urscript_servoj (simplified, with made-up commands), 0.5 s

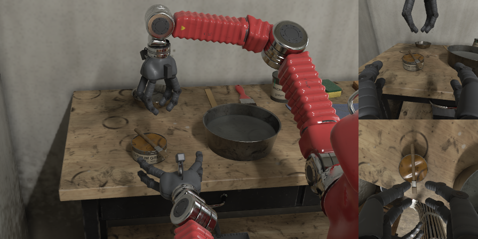R joints 9 121 8 84 -60 98 -27, 425 -575 170, 0 0 -100, -90 -44 0, 25, tips 19 -21 146, 18 20 146, -18 21 146, -18 -20 146. L joints 90 -8 -86 90 -144 19 -46, 413 -398 96, 8 -99 -14, -100 -9 0, 126, tips 18 74 147, 18 -74 147, -18 -74 147, -18 74 146. Torso joints 278. Camera 531 543 758, -13 -86 -49, -99 13 2
right: servoj([0.1523, 2.1090, 0.1353, 1.4727, -1.0392, 1.7022, -0.4726])
right: rq_move(204)
right: set_thumb([0.019, -0.021, 0.146])
right: set_index([0.018, 0.020, 0.146])
right: set_middle([-0.018, 0.021, 0.146])
right: set_ring([-0.018, -0.020, 0.146])
left: servoj([1.5730, -0.1444, -1.5007, 1.5794, -2.5098, 0.3237, -0.8056])
left: rq_move(0)
left: set_thumb([0.018, 0.074, 0.147])
left: set_index([0.018, -0.074, 0.147])
left: set_middle([-0.018, -0.074, 0.147])
left: set_ring([-0.018, 0.074, 0.146])
set_torso([0.278])

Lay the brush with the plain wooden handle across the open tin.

right: servoj([0.1610, 2.1121, 0.1353, 1.4763, -1.0334, 1.7117, -0.4687])
right: set_index([0.018, 0.021, 0.146])
right: set_ring([-0.018, -0.021, 0.147])
left: servoj([1.5731, -0.1446, -1.5004, 1.5795, -2.5101, 0.3248, -0.8054])
left: set_middle([-0.018, -0.074, 0.146])
left: set_ring([-0.018, 0.073, 0.146])
